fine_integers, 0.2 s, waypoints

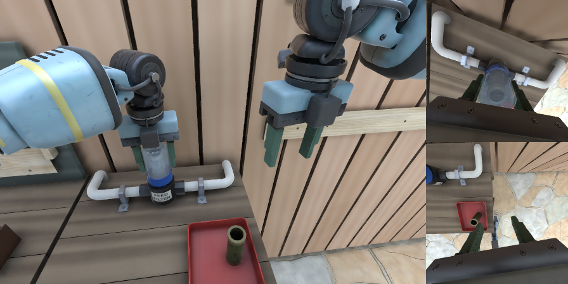R 445 -233 974, 0 0 -100, 0 -100 0, 60. L 612 -19 874, 0 0 -100, -9 -100 0, 57. Base. Camera 239 -28 1182, 77 -26 -57, -32 -95 0
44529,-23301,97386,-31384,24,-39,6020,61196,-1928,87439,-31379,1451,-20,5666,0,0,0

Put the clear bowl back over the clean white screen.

44573,-23305,97350,-31377,24,-14,6020,61148,-1998,87181,-31362,1780,-20,4686,4,19,6
